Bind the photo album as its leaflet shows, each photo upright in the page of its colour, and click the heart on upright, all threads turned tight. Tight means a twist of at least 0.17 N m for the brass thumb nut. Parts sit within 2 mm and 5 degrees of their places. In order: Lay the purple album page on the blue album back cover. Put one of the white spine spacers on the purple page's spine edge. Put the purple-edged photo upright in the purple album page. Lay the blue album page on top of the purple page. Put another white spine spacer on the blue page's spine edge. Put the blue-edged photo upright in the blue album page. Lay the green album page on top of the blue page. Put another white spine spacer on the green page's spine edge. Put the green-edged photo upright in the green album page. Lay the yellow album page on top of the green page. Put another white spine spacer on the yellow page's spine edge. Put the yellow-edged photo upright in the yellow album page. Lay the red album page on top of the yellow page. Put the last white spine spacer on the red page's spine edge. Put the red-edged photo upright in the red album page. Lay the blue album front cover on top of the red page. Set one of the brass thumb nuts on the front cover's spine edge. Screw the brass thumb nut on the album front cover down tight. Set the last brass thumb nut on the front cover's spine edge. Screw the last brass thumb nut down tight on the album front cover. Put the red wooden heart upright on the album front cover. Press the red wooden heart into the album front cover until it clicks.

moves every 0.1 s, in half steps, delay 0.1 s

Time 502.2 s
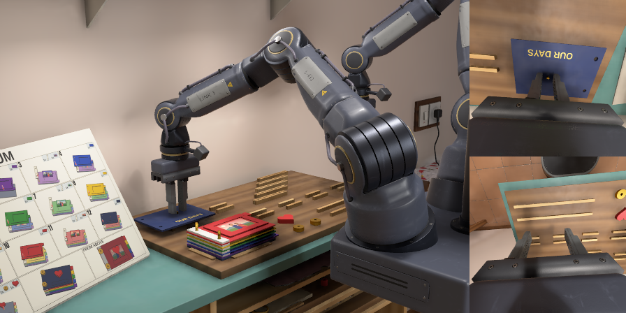C514 R576592639500600500429500430063e634487616 L465619604500600499428499431020e531526578

L500500498
hold
hold
hold
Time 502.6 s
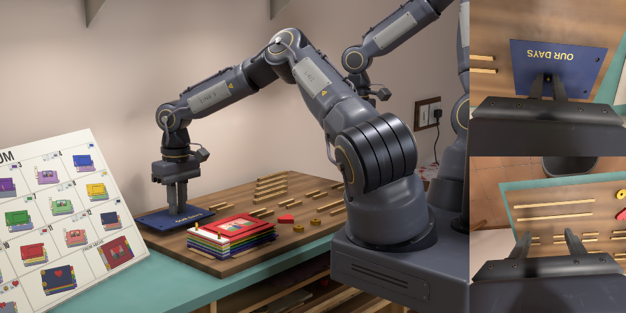C514 R576592639500600500429500430063e634487616 L465620604499600499428499431009e531526578

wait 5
L497500496
hold
hold
hold
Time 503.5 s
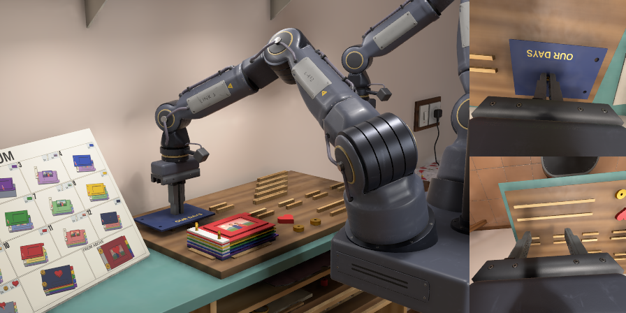C514 R576592639500600500429500430063e634487616 L465620604499600499428499431004e530526578

L500482498
L502464498e508488497
L502440498e511478492
L509430493e514468488
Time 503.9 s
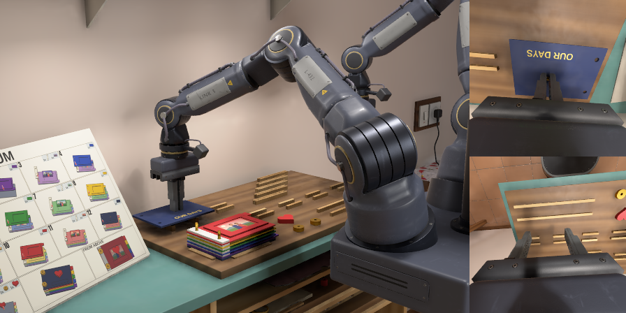C514 R576592639500600500429500430063e634487616 L465616604499600499428499431004e531525577

L526432472e530450482
L550452451e548442481
L566474436e556442478
L573494429e556450478
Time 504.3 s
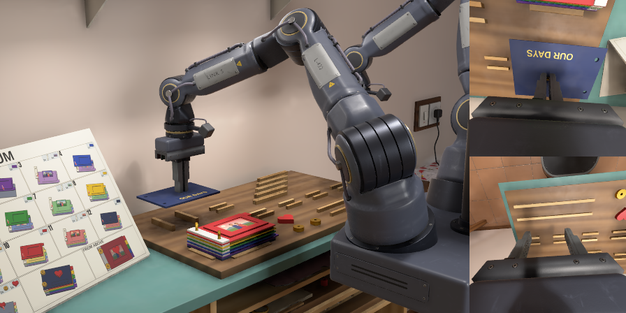C514 R576592639500600500429500430063e635487616 L470604599499600500428499431004e538514574

L574502425e555454474
L573502427e551458473
L571504430e547462471
L568506434e541466472
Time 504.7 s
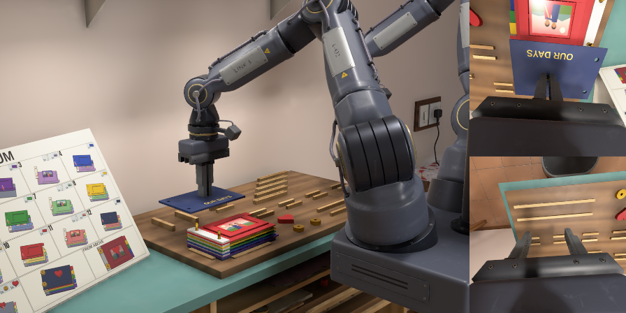C514 R576592639500600500429500430063e634487616 L485603584499600500428499431004e550504568

L555510446
L542512456
L530512470
L519508479
